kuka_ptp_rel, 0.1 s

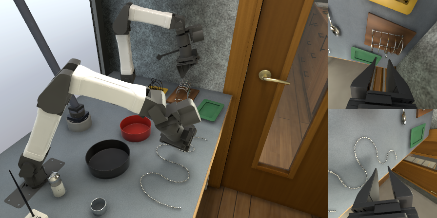R joints 23 29 82 44 63 40, 441 -23 879, 17 57 -80, 12 80 59, 28. L joints -18 -2 103 63 86 -12, 337 390 917, 30 3 -95, -10 100 0, 31. Camera 639 -622 1427, -30 77 -56, 93 37 1

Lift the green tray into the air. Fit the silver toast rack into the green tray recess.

R: PTP_REL {A1 1.86, A2 1.35, A3 0.25, A4 -5.25, A5 -0.31, A6 3.57}
R: GRIP(24.3)
L: PTP_REL {A1 -0.75, A2 -0.80, A3 1.34, A4 -1.32, A5 -0.32, A6 -0.51}
